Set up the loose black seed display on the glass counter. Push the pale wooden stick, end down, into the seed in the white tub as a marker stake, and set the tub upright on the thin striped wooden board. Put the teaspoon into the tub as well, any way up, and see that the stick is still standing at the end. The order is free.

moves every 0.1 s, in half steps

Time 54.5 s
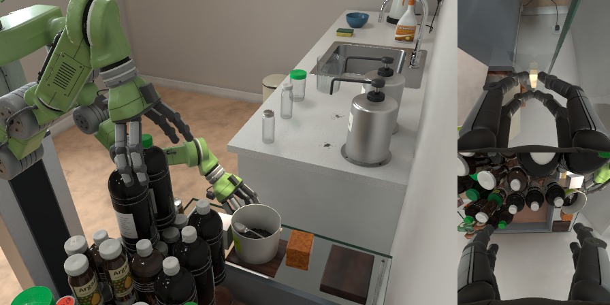C534 R462598396531594485544500590126t518426647i518574647m482574647r482426647e388588430 L507698462564567462550500586012t518513647i518485647m482493647r482507647e404678525

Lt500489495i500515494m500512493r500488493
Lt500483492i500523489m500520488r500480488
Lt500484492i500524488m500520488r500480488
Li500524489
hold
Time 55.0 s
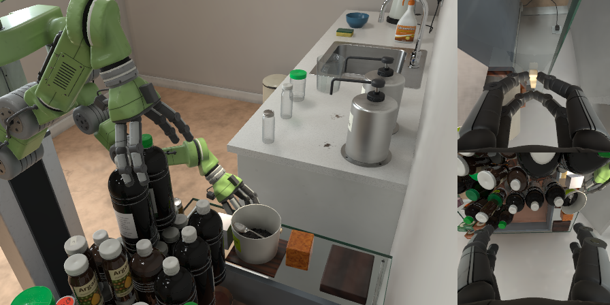C534 R462598396531594485544500590126t518426647i518574647m482574647r482426647e388588430 L507698462564567462550500586008t518511646i518487646m482495645r482505645e404678525

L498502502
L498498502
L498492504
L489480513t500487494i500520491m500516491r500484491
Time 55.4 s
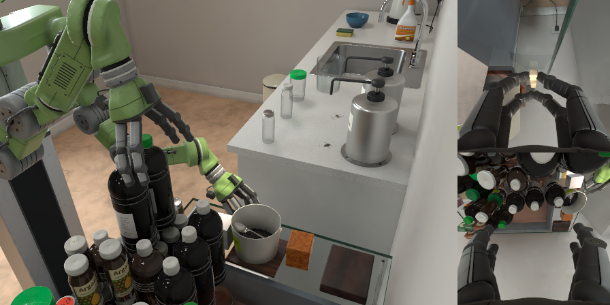C534 R462598396531594485544500590126t518426647i518574647m482574647r482426647e388588430 L507697462564567463550500586008t518511646i518487646m482495645r482505645e404678525

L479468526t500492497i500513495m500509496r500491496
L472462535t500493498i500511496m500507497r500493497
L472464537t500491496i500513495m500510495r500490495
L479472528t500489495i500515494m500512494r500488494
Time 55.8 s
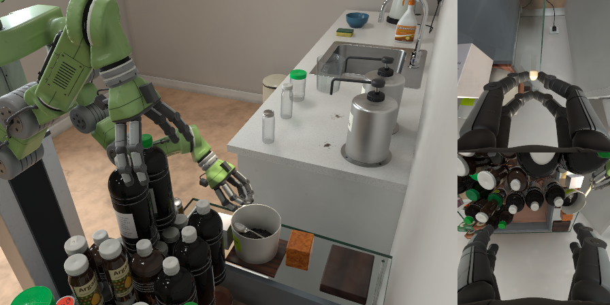C534 R462598396531594485544500590126t518426647i518574647m482574647r482426647e388588430 L501690469564567463550500586009t518512647i518487646m482495645r482506645e401679529

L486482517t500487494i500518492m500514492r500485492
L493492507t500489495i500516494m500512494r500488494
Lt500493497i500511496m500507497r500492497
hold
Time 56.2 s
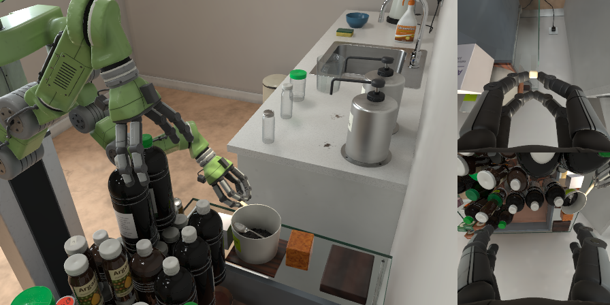C534 R462598396531594485544500590126t518426647i518574647m482574647r482426647e388588430 L500688471564567463550500586009t518511646i518486647m482494645r482506645e400679530

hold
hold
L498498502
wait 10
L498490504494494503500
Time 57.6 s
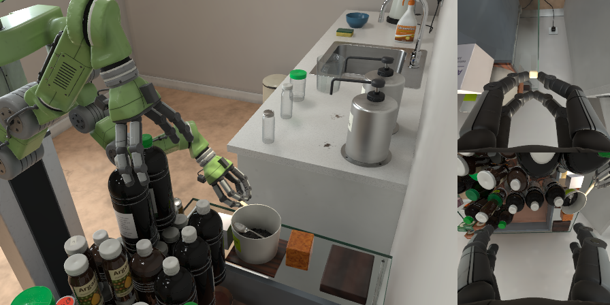C534 R462598396531594485544500590126t518426647i518574647m482574647r482426647e388588430 L500688471564567463550500586009t518512646i518486647m482494645r482506646e400679530

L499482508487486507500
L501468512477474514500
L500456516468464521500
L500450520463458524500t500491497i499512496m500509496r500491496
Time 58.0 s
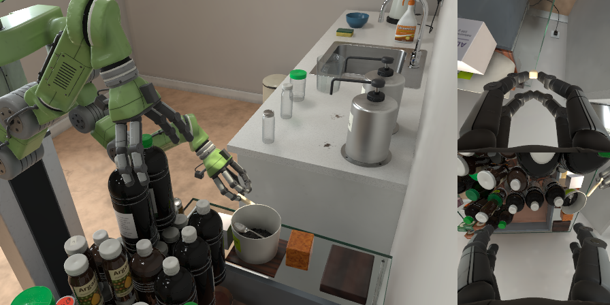C534 R462598396531594485544500590126t518426647i518574647m482574647r482426647e388588430 L500683473564567463536516592009t518512646i518486647m482494645r482506646e401677529

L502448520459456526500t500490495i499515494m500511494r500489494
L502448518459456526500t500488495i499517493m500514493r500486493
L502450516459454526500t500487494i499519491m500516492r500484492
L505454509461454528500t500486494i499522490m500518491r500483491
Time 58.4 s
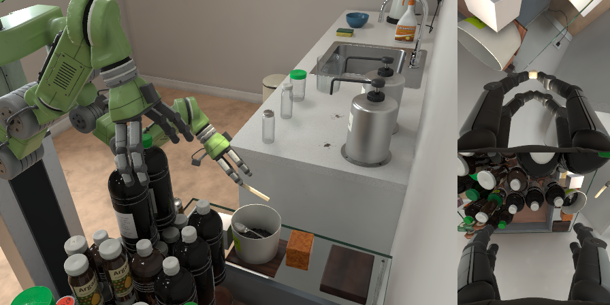C534 R462598396531594485544500590126t518426647i518574647m482574647r482426647e388588430 L501672477563569464500547588009t518511646i518486647m482495645r482506645e405672529

L510458501461456528500t500484492i499524488m500519489r500481489
L513462495461456528500i499523489
L513464489461454530500i499523489
L513464487461454530500i499523489
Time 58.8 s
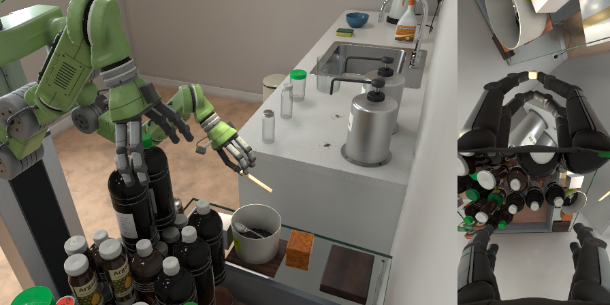C534 R462598396531594485544500590126t518426647i518574647m482574647r482426647e388588430 L504664477560572464460566564008t518511646i518487646m482495645r482505645e411664527

L513466487461456528500
L513466489461456528500
L513466489461454528500
L513466487461454528500
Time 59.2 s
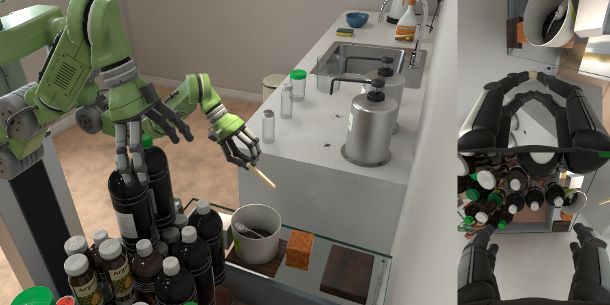C534 R462598396531594485544500590126t518426647i518574647m482574647r482426647e388588430 L508656473556574462427565519008t518511646i518487646m482495645r482505645e416655524

L514466485461456528500
L514468483461456530500e527466491
L512470477463454530500e528470485
L508478457465454529500i499523489e521470476
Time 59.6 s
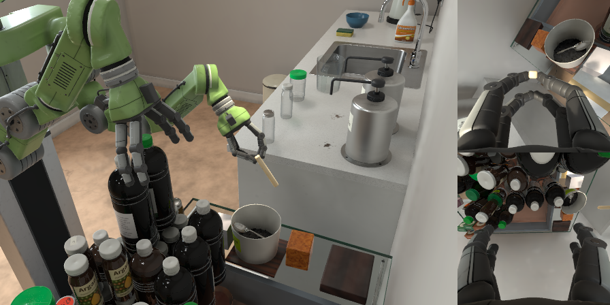C534 R462598396531594485544500590126t518426647i518574647m482574647r482426647e388588430 L511650469552575459415546475008t518511646i518487646m482495645r482505645e422648522

L502486436469456525500i499523489
L497496427476462522500i499523489
L494502423480468518500i499523489
L494504421482470518500i499523489
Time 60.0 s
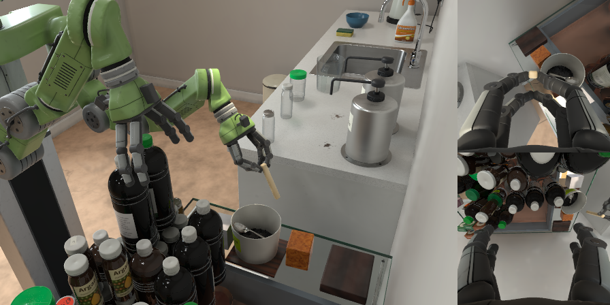C534 R462598396531594485544500590126t518426647i518574647m482574647r482426647e388588430 L511649453551576460421523443008t518511646i518487646m482495645r482505645e423641514

L496504423482472518500i499523489
L495502427484472516500i499523489
L495504431484474515500i499523489
L495502449489482511500i499523489
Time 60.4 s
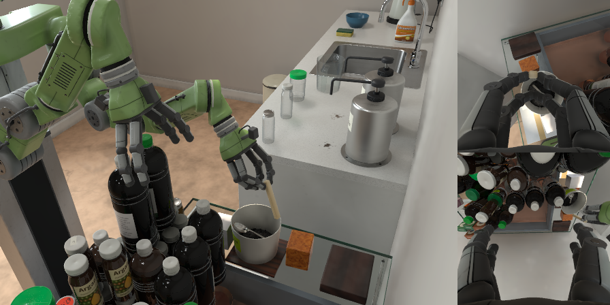C534 R462598396531594485544500590126t518426647i518574647m482574647r482426647e388588431 L511650437548578461433505426008t518511646i518487646m482495645r482505645e425633504

L497500470493490505500i498523489
L497498488496494502500t501487494i498520491m500516492r500484492
Lt501492497i498513495m500509496r500491496
L498500504t500493497i498511496m500507497r500493497
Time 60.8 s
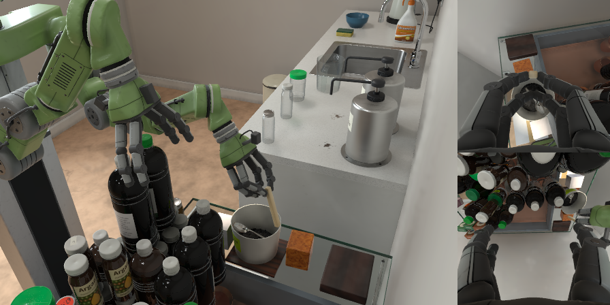C534 R462598396531594485544500590126t518426647i518574647m482574647r482426647e388588430 L511650432548579461437500422009t519511646i518486646m482495645r482506645e425631502

Li498511496
Li498511496
Li498511496
Li498511496
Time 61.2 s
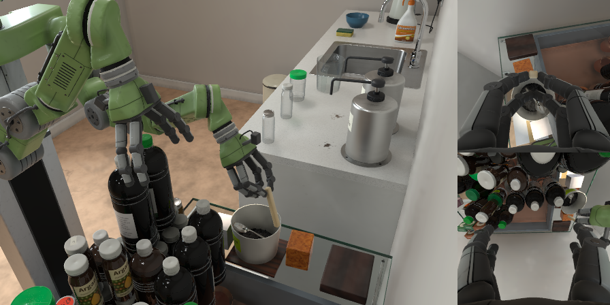C534 R462598396531594485544500590126t518426647i518574647m482574647r482426647e388588430 L511650432548578461437500422009t518512647i518486647m482494645r482506645e425631502

Li498511496
Li498511496
Li498511496
Li498511496
Li498511496
Li498511496
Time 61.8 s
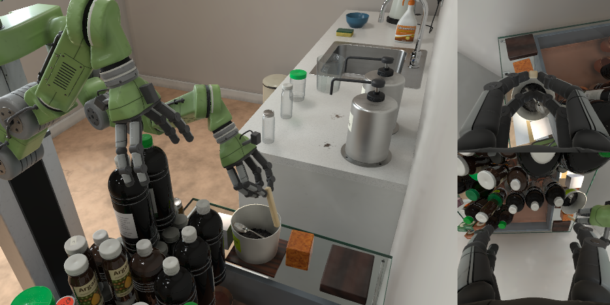C534 R462598396531594485544500590126t518426647i518574647m482574647r482426647e388588430 L511650432548578461437501422009t518512647i518486647m482494645r482506645e425631502

L498500504500500502500i498511496
L498500504504500504500i498511496
L498502502507500509500i498511496
L498502502511500515500i498511496
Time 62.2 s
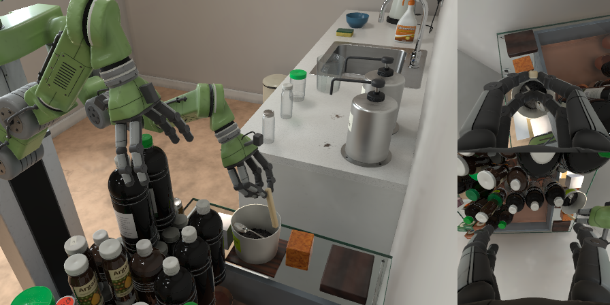C534 R462598396531594485544500590126t518426647i518574647m482574647r482426647e388588430 L511651433545581463437500422009t518512647i518486647m482494645r482506645e426628501

L496506502516500520500i498511496
L496508502518500522500t500492496i498512495m500509496r500491496
L494518503516500520500i498512495e528448479
L496534504511500515500t500490496i498515494m500511495r500489495e524478484
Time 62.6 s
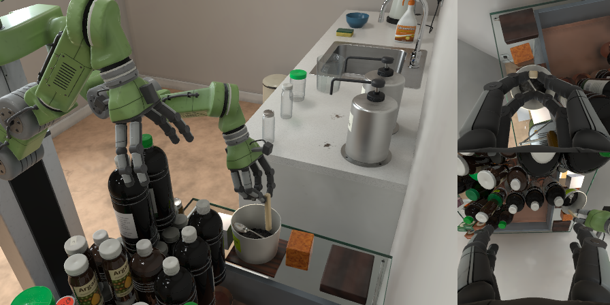C534 R462598396531594485544500590126t518426647i518574647m482574647r482426647e388588430 L510655433531592475437500422009t518512646i518486647m482494645r482506645e431615497

L498550502507500511500t500491497i498512495m500509496r500491496
L498554504505500507500t500492497i498511496m500508497r500492497
L496556504504502504500i498511496
L496552504504500504500i498511496
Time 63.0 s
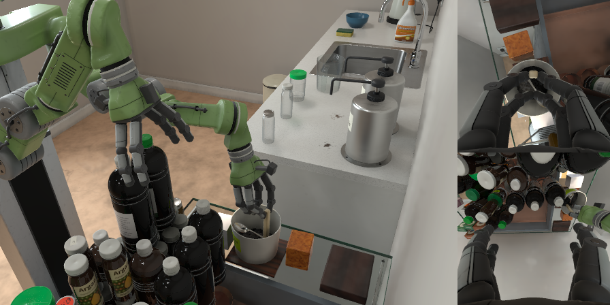C534 R462598396531594485544500590126t518426647i518574647m482574647r482426647e388588431 L510668433525594479437500423009t518512647i518486647m482494646r482506646e434615495

L496542504i498511496r500492496
L496526504i498512495m500509495r500491495
L496516504i498511496m500508496r500492496
L496510504i498511496
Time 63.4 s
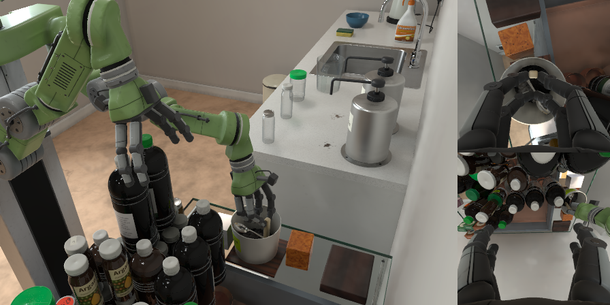C534 R462598396531594485544500590126t518426647i518574647m482574647r482426647e388588430 L510674433525595480437500422009t518512647i518486647m482494645r482506645e434616495

L495510506i498511496
L493512505i498511496
L493512505i498511496
L493512505i498511496
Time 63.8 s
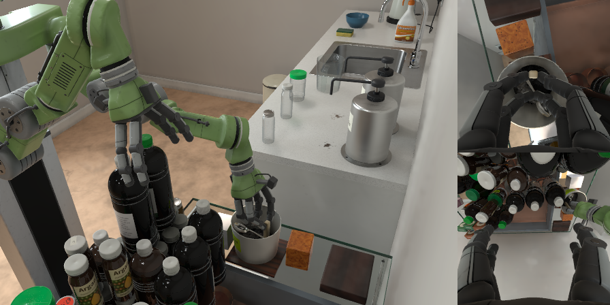C534 R462598396531594485544500590126t518426647i518574647m482574647r482426647e388588431 L510676433525595479437500422009t518512647i518486647m482494645r482506645e434618495

L495508506i498511496
L495508506t500491496i498513494m500510495r500490495
Lt500489495i498516493m500512494r500487494
Lt500488495i498518493m500514493r500485493
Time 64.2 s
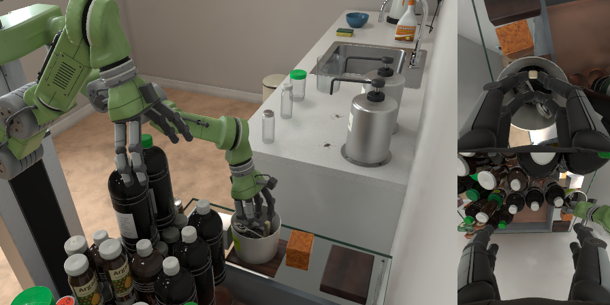C534 R462598396531594485544500590126t518426647i518574647m482574647r482426647e388588430 L510677433525594479437500422009t519511646i518486646m482495645r482506645e434618495

Lt500487494i498520491m500516491r500483491
Lt500485493i498522490m500518490r500482490
Lt500492497i499512496m500510496r500490496
Lt500501500i500500501m500500501r500500501
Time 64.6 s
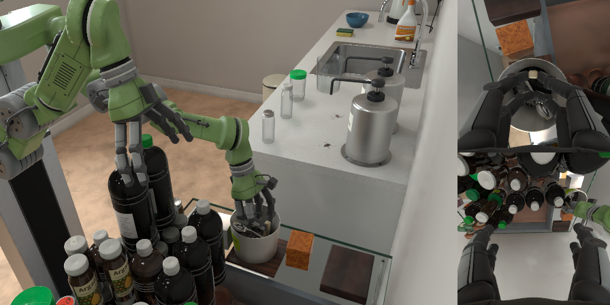C534 R462598396531594485544500590126t518426647i518574647m482574647r482426647e388588430 L510677433525594479437500422009t519511646i518486646m482494645r482506645e434619495

Li500499500m500499500r500501500
Lt500502500i500499500m500499500r500501500
Lt500502500i500498499m500498499r500502499
Lt500503500i500498500m500497500r500503500
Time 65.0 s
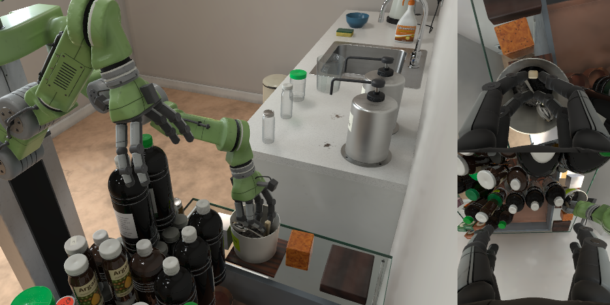C534 R462598396531594485544500590126t518426647i518574647m482574647r482426647e388588430 L510678433525595479437500422014t519514646i518484646m482492646r482508646e434619495

Lt500507500i500493500m500489500r500510500
Lt500505500i500495500m500489501r500510501
Li500498500r500508501
Lr500505501
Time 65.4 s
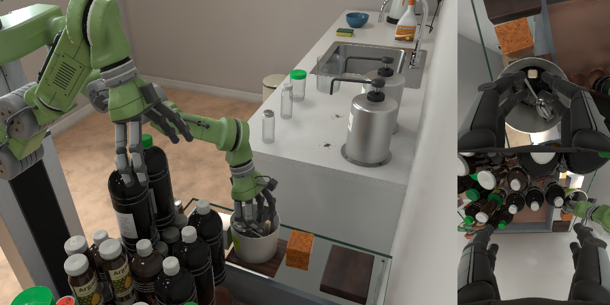C534 R462598396531594485544500590126t518426647i518574647m482574647r482426647e388588430 L510678433525595479437500422024t519519646i518479647m482482646r482517646e434619495

Lm500498500
hold
hold
hold
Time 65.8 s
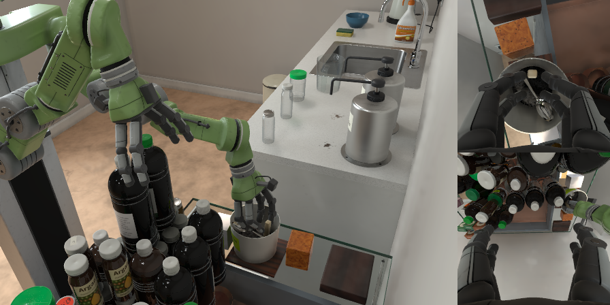C534 R462598396531594485544500590126t518426647i518574647m482574647r482426647e388588430 L510678433525595479437500422024t519519646i518480647m482480646r482520647e434619495

hold
hold
hold
hold
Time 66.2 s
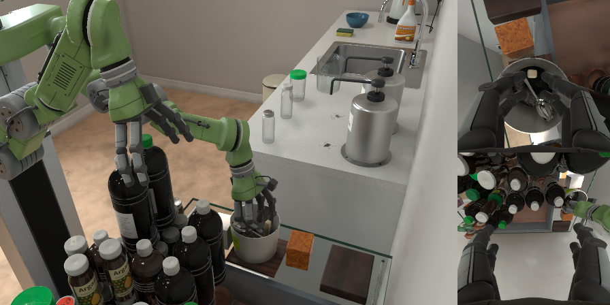C534 R462598396531594485544500590126t518426647i518574647m482574647r482426647e388588430 L510678433525595479437500422024t519519646i518480647m482480646r482520647e434619495

hold
hold
L494492503
L496486504
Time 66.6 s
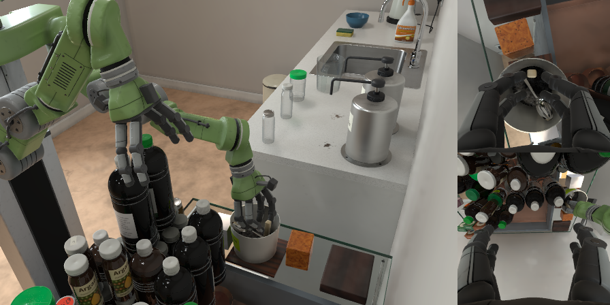C534 R462598396531594485544500590126t518426647i518574647m482574647r482426647e388588430 L510677433525595479437500422024t519519646i518480647m482480646r482520647e434618495

L495476506
L493466507
L487456509e498500502
L483446512e496508504
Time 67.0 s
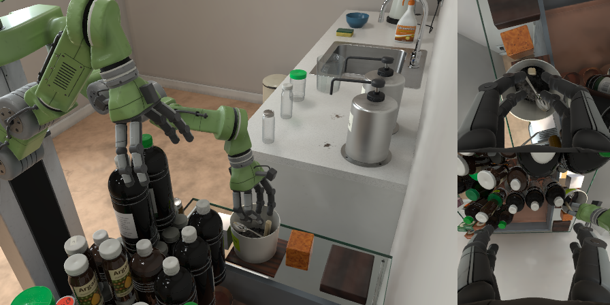C534 R462598396531594485544500590126t518426647i518574647m482574647r482426647e388588430 L509669433525595479437500422024t519519646i518480647m482480646r482520647e434617495

L474446519
L469448525
L472464521
L480476514
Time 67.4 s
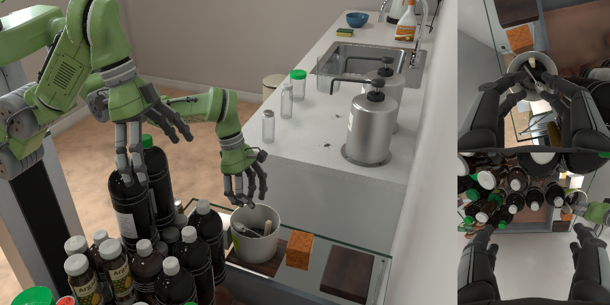C534 R462598396531594485544500590126t518426647i518574647m482574647r482426647e388588430 L504659437525594479437500422024t519519646i518480647m482480646r482520647e430620498

hold
hold
hold
hold
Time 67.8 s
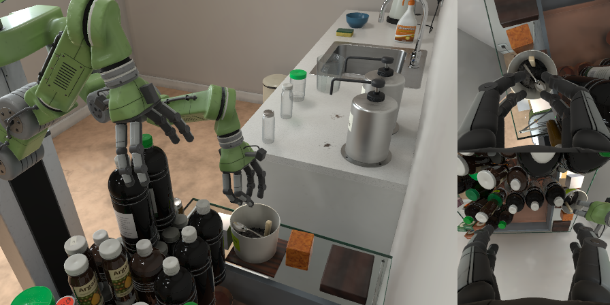C534 R462598396531594485544500590126t518426647i518574647m482574647r482426647e388588430 L504659437525595479437500422024t519519646i518480647m482480646r482520647e430620498

L496498504
hold
hold
hold
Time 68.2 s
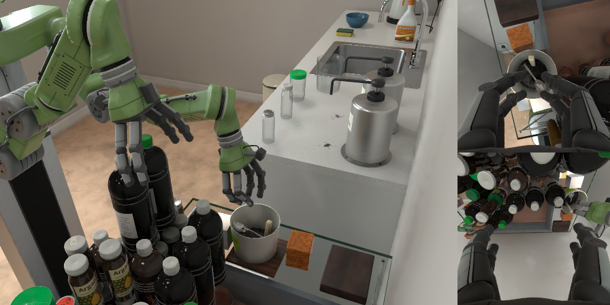C534 R462598396531594485544500590126t518426647i518574647m482574647r482426647e388588431 L504659437525595479437500422024t519519646i518480647m482480646r482520647e430620498

hold
hold
hold
hold
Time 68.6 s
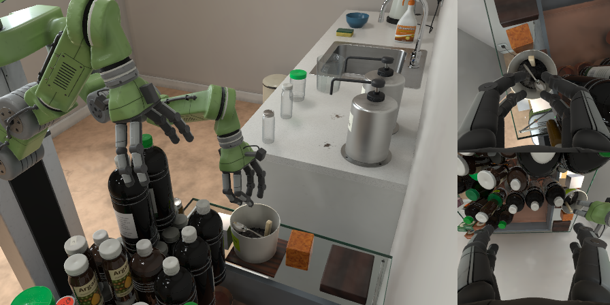C534 R462598396531594485544500590126t518426647i518574647m482574647r482426647e388588430 L504659437525595479437500422024t519519646i518480647m482480646r482520647e430620498

hold
hold
hold
hold
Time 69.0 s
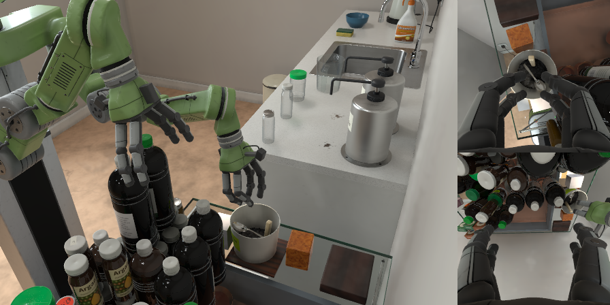C534 R462598396531594485544500590126t518426647i518574647m482574647r482426647e388588430 L504659437525595479437500422024t519519646i518480647m482480646r482520647e430620498

hold
hold
hold
hold
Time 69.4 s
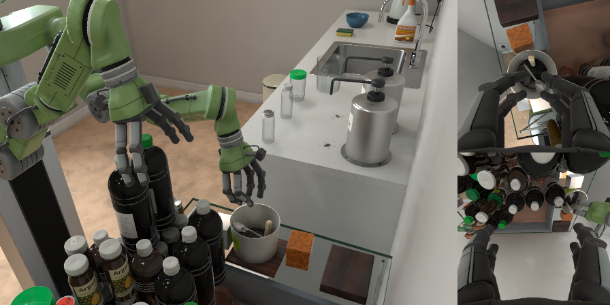C534 R462598396531594485544500590126t518426647i518574647m482574647r482426647e388588430 L504659437525595479437500422024t519519646i518480647m482480646r482520647e430620498

done
